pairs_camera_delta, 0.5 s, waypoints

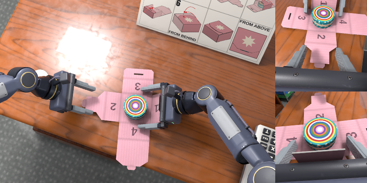R 20 51 1331, -82 12 56, 8 -95 31, 110. L -145 26 1298, 74 26 62, -7 95 -32, 64. Base. Camera 1294, 0 -32 -95

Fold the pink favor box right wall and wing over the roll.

R: position x=+1 y=+2 z=+4 rotation rx=-0.3 ry=+0.5 rz=-0.2 grip=+1 | L: position x=-13 y=+9 z=+31 rotation rx=-0.3 ry=+6.8 rz=-2.2 | base forward=+0 left=+0 turn_left=+0.0
